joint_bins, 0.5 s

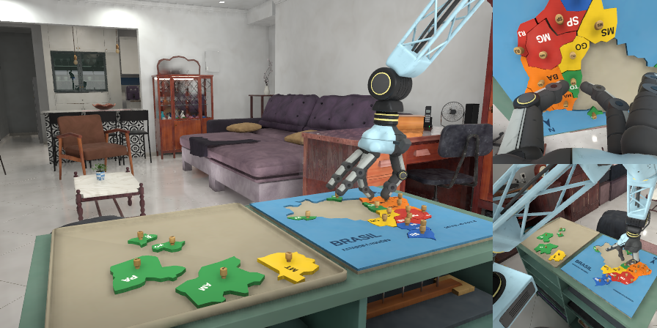R joints 61 52 35 104 -41 37 -62, 603 -372 60, 3 5 -100, 53 85 6, 19, tips 0 -22 175, 30 119 162, 0 20 178, -30 120 161. Torso joints 536. Base. Camera 102 550 326, 73 -66 -19, -67 -74 -1

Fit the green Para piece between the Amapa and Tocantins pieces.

93 109 111 150 143 106 211 34 128 128 128 128 130 127 128 128 128 128 128 128 128 128 128 128
